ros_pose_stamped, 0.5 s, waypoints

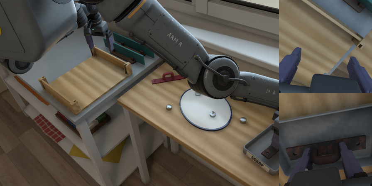R 248 -693 830, 0 1 -100, 83 -55 -1, 55. L 454 92 982, 0 0 -100, 0 -100 0, 94. Base. Camera -420 -546 1643, 64 36 -68, 37 -92 -14
right_pose: {position: {x: 0.2480, y: -0.6927, z: 0.8300}, orientation: {x: -0.880, y: -0.474, z: -0.001, w: 0.005}}
right_gripper: {position: 0.0548}
left_pose: {position: {x: 0.4537, y: 0.0924, z: 0.9817}, orientation: {x: -1.000, y: 0.000, z: 0.000, w: 0.000}}
left_gripper: {position: 0.0940}
base: {forward: 0.0000, left: 0.0000, turn_left: 0.000}

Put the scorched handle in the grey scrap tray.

right_pose: {position: {x: 0.2483, y: -0.6931, z: 0.8096}, orientation: {x: -0.883, y: -0.470, z: 0.000, w: 0.001}}
right_gripper: {position: 0.0758}
left_pose: {position: {x: 0.4537, y: 0.0923, z: 0.9816}, orientation: {x: -1.000, y: 0.000, z: 0.000, w: 0.000}}
base: {forward: -0.0001, left: -0.0002, turn_left: 0.000}
